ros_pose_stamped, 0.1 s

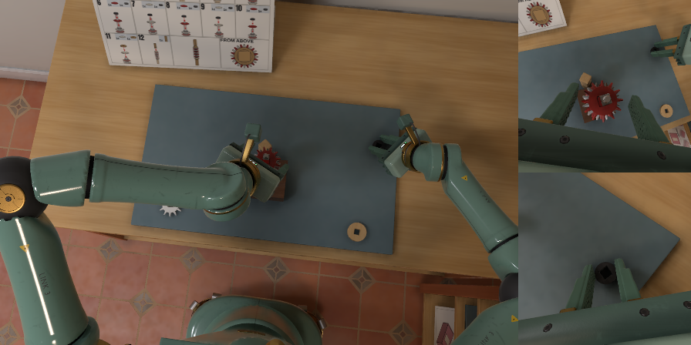R 619 -246 31, 36 44 -82, 79 -62 2, 29. L 498 12 236, 50 -26 -83, -45 -89 1, 70. Base. Camera 274 -21 1125, 21 5 -98, 13 -99 -2
right_pose: {position: {x: 0.6186, y: -0.2460, z: 0.0306}, orientation: {x: -0.858, y: -0.420, z: -0.271, w: 0.121}}
right_gripper: {position: 0.0289}
left_pose: {position: {x: 0.4976, y: 0.0119, z: 0.2357}, orientation: {x: 0.930, y: -0.221, z: 0.285, w: 0.071}}
left_gripper: {position: 0.0698}
base: {forward: 0.0000, left: 0.0000, turn_left: 0.000}

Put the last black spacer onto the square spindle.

right_pose: {position: {x: 0.6179, y: -0.2443, z: 0.0389}, orientation: {x: -0.858, y: -0.420, z: -0.271, w: 0.121}}
right_gripper: {position: 0.0003}
left_pose: {position: {x: 0.4917, y: 0.0159, z: 0.2402}, orientation: {x: 0.930, y: -0.221, z: 0.285, w: 0.071}}
